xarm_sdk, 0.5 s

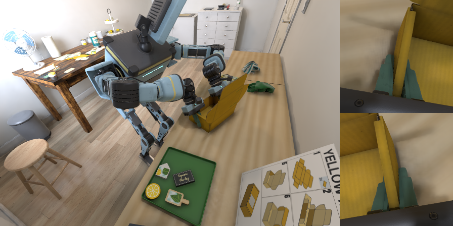R 556 -58 24, 54 -9 -84, -16 -99 0, 9. L 587 150 33, 58 -8 -81, -15 -99 -1, 10. Base. Camera 836 -555 594, -53 54 -66, 75 66 -7
right.set_servo_cartesian([555.6, -57.6, 23.6, 180.0, -33.2, -9.3])
right.set_gripper_position(68)
left.set_servo_cartesian([587.4, 150.1, 32.8, -179.6, -36.0, -8.9])
left.set_gripper_position(74)
base.move(0.0, 0.0, 0.0)

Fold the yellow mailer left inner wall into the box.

right.set_servo_cartesian([557.4, -58.1, 19.1, 179.4, -35.6, -8.7])
right.set_gripper_position(0)
left.set_servo_cartesian([588.3, 151.4, 4.4, -179.7, -35.6, -8.4])
left.set_gripper_position(60)
base.move(-0.1, -0.1, 0.0)
